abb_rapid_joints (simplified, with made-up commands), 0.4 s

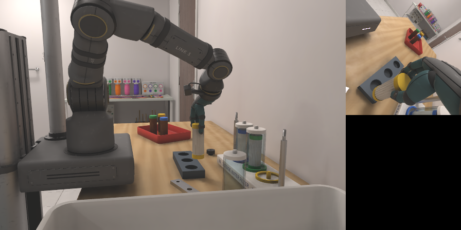R joints 88 46 83 117 -10 63 -93, 373 -19 153, 0 0 -100, -5 100 0, 28, tips 13 19 104, 20 60 105, 5 59 105. Torso joints 582. Base. Camera 144 -812 328, 18 97 -16, 98 -19 0
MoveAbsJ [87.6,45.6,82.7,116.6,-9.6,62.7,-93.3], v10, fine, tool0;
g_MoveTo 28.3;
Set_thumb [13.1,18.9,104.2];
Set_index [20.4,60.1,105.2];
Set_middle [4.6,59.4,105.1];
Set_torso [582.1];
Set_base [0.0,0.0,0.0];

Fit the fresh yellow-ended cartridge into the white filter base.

MoveAbsJ [89.1,45.3,76.9,107.3,-7.7,60.7,-87.0], v200, fine, tool0;
g_MoveTo 13.7;
Set_thumb [15.0,44.3,95.3];
Set_index [18.4,45.3,101.2];
Set_middle [4.5,45.8,100.1];
Set_base [-0.1,0.1,0.0];
